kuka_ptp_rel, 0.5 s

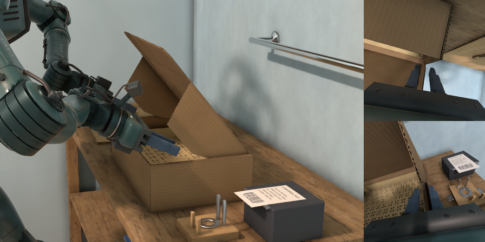R joints 33 53 -80 128 -22 -68 91, 436 -165 137, 88 9 -47, 7 -100 -6, 25. L joints 62 52 -117 131 -20 -86 115, 407 201 132, 88 6 -47, -10 99 -5, 25. Torso joints 401. Base. Camera 185 -1273 493, 23 94 -26, 97 -24 0

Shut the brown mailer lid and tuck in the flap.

R: PTP_REL {A1 4.50, A2 12.13, A3 -1.41, A4 2.00, A5 3.26, A6 14.72, A7 -9.60}
R: GRIP(41.9)
L: PTP_REL {A1 10.18, A2 16.52, A3 -2.98, A4 2.81, A5 6.42, A6 22.30, A7 -14.11}
L: GRIP(0.0)
